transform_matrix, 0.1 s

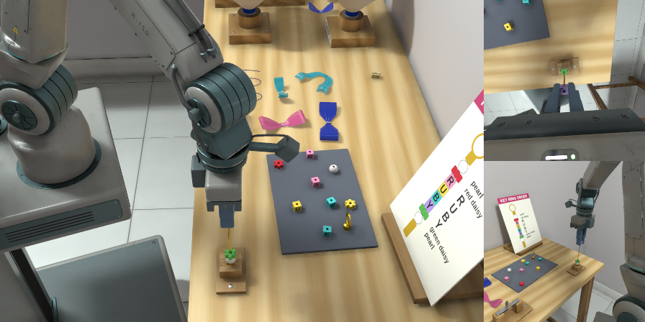R 305 -351 152, 0 0 -100, -32 -95 0, 13. Camera 166 -871 798, 21 68 -70, 95 -32 -2
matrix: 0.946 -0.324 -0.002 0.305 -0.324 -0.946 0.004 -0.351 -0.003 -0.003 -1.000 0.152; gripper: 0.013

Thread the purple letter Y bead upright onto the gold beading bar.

matrix: 0.946 -0.323 -0.001 0.305 -0.323 -0.946 0.003 -0.351 -0.002 -0.003 -1.000 0.123; gripper: 0.000
